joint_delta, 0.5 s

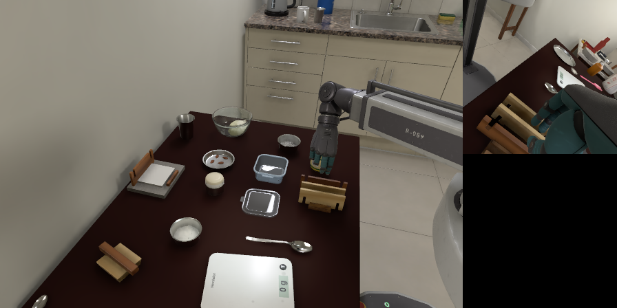R joints 35 84 23 27 -108 -130, 428 -184 116, 0 -3 -100, -13 99 -3, 14, tips 15 33 122, 23 62 122, 6 61 123, -8 31 78, -18 32 70. Torso joints 625. Base. Camera 366 697 768, 33 -74 -58, -92 -40 0

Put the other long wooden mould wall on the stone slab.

R499480503498519492501t500501500i500500500m500500500r500500499l500500501 B500500500
